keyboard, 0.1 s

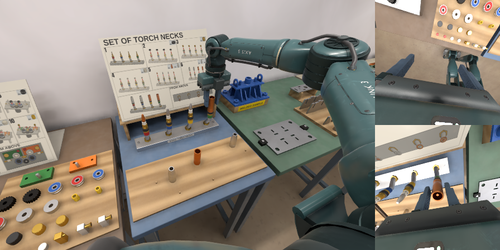R 95 362 556, 0 100 0, 93 0 38, 35. L -448 248 28, 0 100 0, 91 0 41, 110. Base. Head -24 41. Camera 1314, 0 66 76, 100 0 0

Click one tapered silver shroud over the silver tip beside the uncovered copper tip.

R> d2 r20 s4
